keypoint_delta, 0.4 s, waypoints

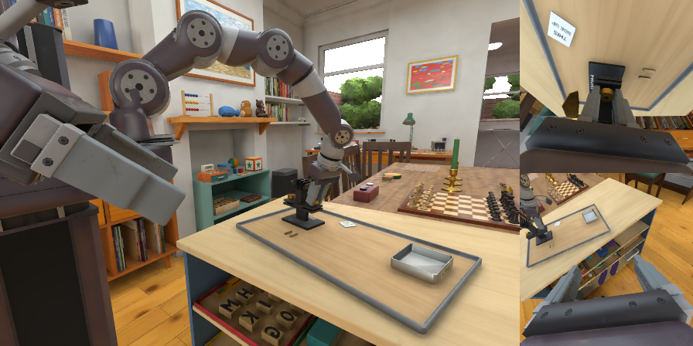R -92 49 221, 73 62 30, 36 3 -93, 94. L 165 228 747, -23 93 30, -83 -2 -56, 25. Base. Camera 326, -1 18 98, 100 3 0

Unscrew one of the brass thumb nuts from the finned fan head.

R500500500500500501500500501 L501501499494500494505499507 B500500500
